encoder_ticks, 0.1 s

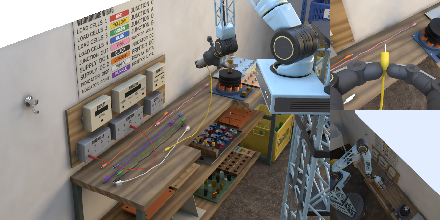R joints 48 43 -10 138 10 -51 94, 345 -544 1136, 25 -73 -63, -92 -38 7, 5, tips 0 -16 158, 30 95 176, 0 13 161, -30 107 171. Torso joints 797. Base. Camera 537 1766 2041, 1 -89 -45, -100 -1 1
2594,2543,1932,3624,2161,1472,3116,5,0,-16,158,30,95,176,0,13,161,-30,107,171,797,0,0,2048

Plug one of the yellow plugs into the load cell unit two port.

2561,2555,1961,3633,2180,1474,3115,0,0,-5,151,30,94,176,0,-5,150,-30,108,170,797,0,0,2048
